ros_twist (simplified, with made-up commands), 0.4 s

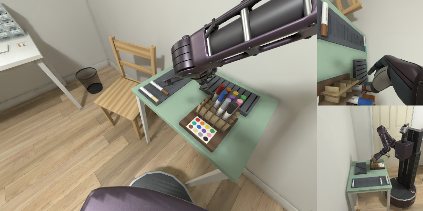R 461 -51 142, 13 -54 -84, 99 10 9, 11, tips 12 23 104, 13 56 106, 5 36 62, -8 34 56, -18 33 50. Base. Camera 123 20 409, 59 17 -79, 28 -96 0

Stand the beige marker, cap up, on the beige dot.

twist: {linear: {x: -0.015, y: 0.149, z: -0.070}, angular: {x: 1.03, y: -0.15, z: -0.43}}
gripper: {position: 0.012}
thumb: {thumb_x: 0.000, thumb_y: 0.000, thumb_z: 0.000}
index: {index_x: 0.000, index_y: 0.000, index_z: 0.000}
middle: {middle_x: 0.000, middle_y: 0.000, middle_z: 0.000}
ring: {ring_x: 0.000, ring_y: 0.000, ring_z: 0.000}
little: {little_x: 0.000, little_y: 0.000, little_z: 0.000}
cmd_vel: {linear: {x: 0.000, y: 0.000}, angular: {z: 0.000}}
